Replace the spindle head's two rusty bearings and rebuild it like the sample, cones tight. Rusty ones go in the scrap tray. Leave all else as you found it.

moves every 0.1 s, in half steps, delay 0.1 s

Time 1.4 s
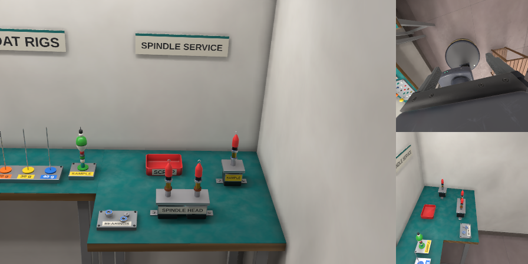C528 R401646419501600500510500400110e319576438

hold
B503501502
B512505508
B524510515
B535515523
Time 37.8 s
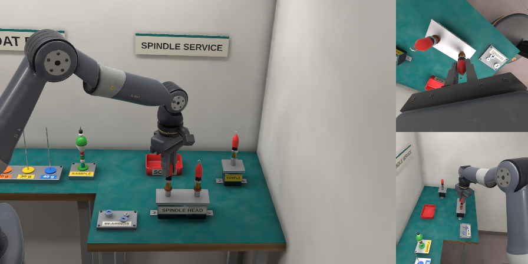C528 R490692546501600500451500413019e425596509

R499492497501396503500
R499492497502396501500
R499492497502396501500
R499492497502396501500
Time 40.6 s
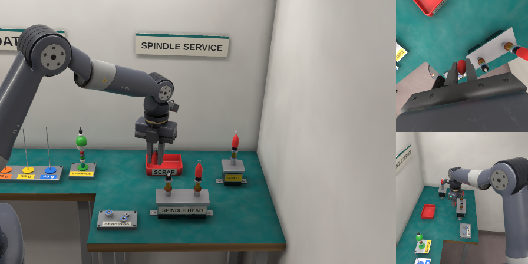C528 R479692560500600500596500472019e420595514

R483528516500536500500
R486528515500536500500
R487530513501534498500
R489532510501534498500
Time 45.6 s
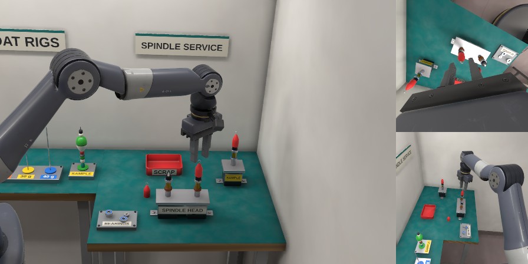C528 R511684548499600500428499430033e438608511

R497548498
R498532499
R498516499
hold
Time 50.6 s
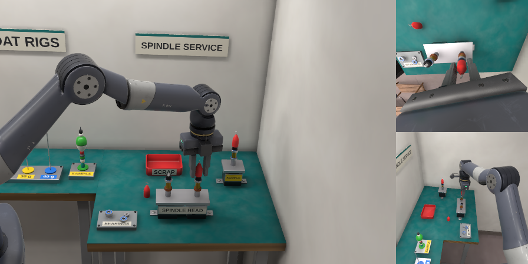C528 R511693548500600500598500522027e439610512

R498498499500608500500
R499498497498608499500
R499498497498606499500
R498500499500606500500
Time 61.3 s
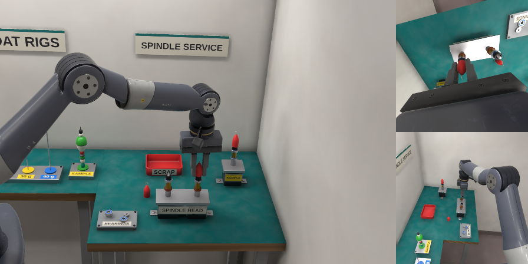C528 R511693548501600499404500473019e439610512

R499492497501390503500
R499492497501388503500
R499492497501390503500
R499492497501388503500
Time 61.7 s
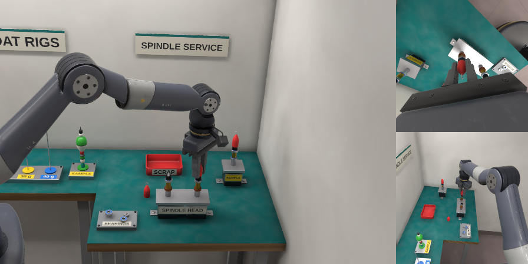C528 R511693548500600500465500407019e439610512

R499492497502388501500
R499492497502388501500
R499492497502390501500
R499492497502390501500
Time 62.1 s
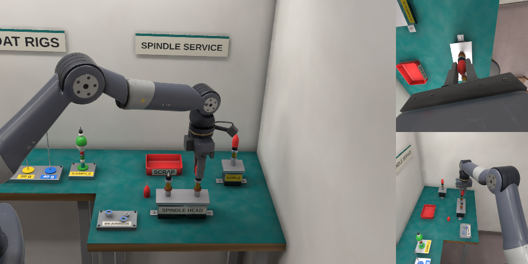C528 R511693548500600500546500411019e439610512

R499492497502388501500
R499492497502390501500
R499492497502390501500
R499492497501390503500
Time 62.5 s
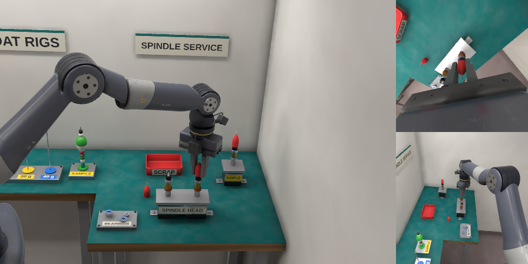C528 R511693548501600500593499464019e439610512

R499492497501390503500
R499492497501390503500
R499492497501392503500
R499492497501390503500
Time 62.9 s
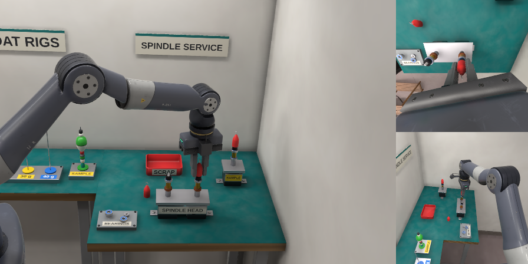C528 R511693548501600500589500545019e439610512

R499492497501390503500
R499492497501390503500
R499492497501388503500
R499492497502396501500
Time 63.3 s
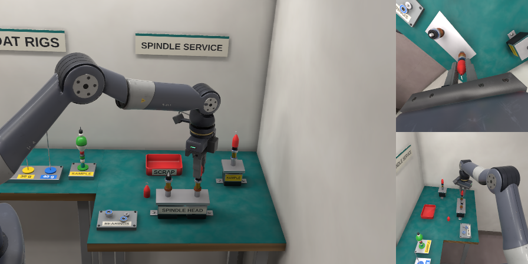C528 R511693548500600500527500596019e439610512

R499492497502438501500
R499492497502478501500
hold
hold
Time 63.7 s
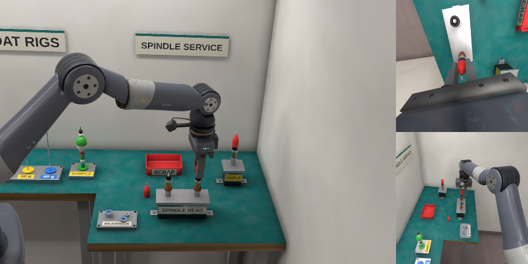C528 R511693548500600500477500597019e439610512

R499496497500516500510
R499498497500536500508
R499498497500568500500
R498500499500594500500
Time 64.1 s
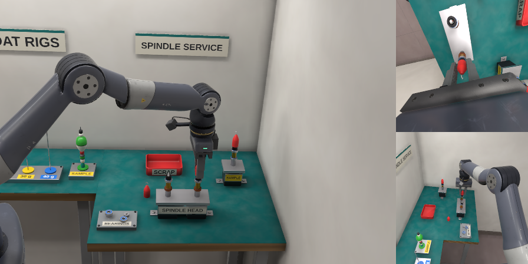C528 R512693548500600500496500600027e439610512

R498500499500606500500
R498500499500608500500
R497500498500606500500
R497498498500606500500
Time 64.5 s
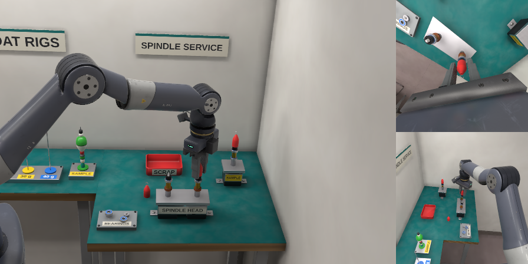C528 R512693548500600500561500579027e439610512

R499498497500608500500
R499498497498606499500
R498498499497608501500
R498498499500606500500
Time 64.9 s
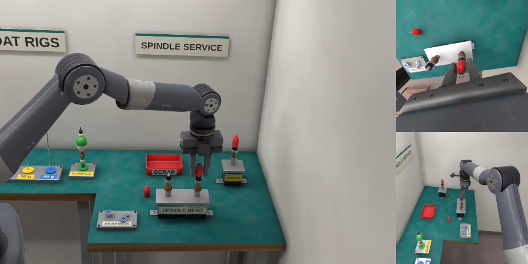C528 R511693548500600500600500510027e439610512

R498498499500606500500
R498498499500608500500
R498498499498608499500
R499498497498606499500
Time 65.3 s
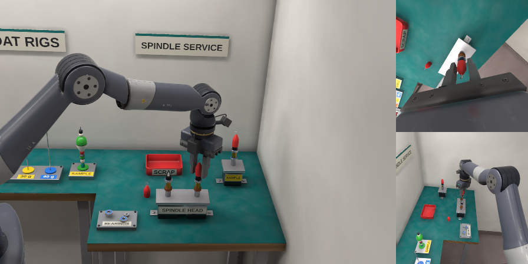C528 R511693548500600500576500435027e439610512

R499498497500606500500
R499498497500608500500
R498498499500608500500
R498498499498606499500
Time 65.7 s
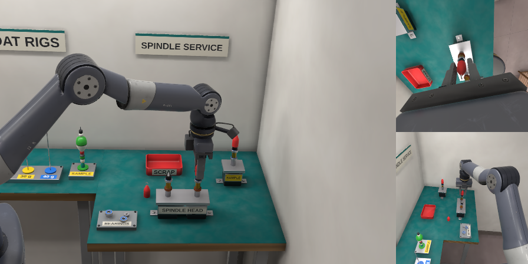C528 R512693548500600500504500400027e439610512

R498498499498608499500
R498498499500608500500
R498498499500608500500
R499498497498608499500
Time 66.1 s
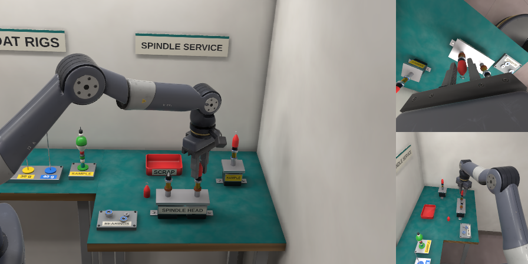C528 R511693548499600500431499428027e439610512

R499500497498606499500
R498498499498606499500
R498498499500606500500
R498498499501608498500
